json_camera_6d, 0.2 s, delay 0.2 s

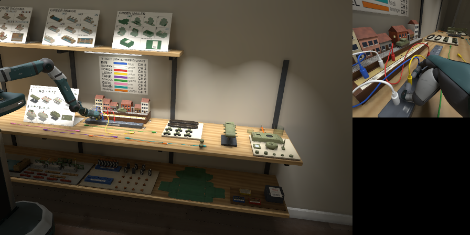R -640 11 2169, -2 49 87, 100 -3 5, 9, tips 19 29 107, 18 60 107, 7 45 63. Base. Camera 822, 4 -94 -35
{"arm": {"position": [-0.640, 0.011, 2.169], "rotation": [-0.052, -0.869, 0.493, 0.998, -0.033, 0.046], "gripper": 0.009, "thumb": [0.019, 0.029, 0.107], "index": [0.018, 0.060, 0.107], "middle": [0.007, 0.045, 0.063]}, "base": [0.000, 0.000, 0.000]}

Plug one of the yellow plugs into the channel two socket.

{"arm": {"position": [-0.639, 0.010, 2.162], "rotation": [-0.047, -0.868, 0.494, 0.999, -0.032, 0.038], "gripper": 0.015, "thumb": [0.018, 0.027, 0.107], "index": [0.017, 0.072, 0.107], "middle": [0.007, 0.043, 0.074]}, "base": [0.000, 0.000, 0.001]}
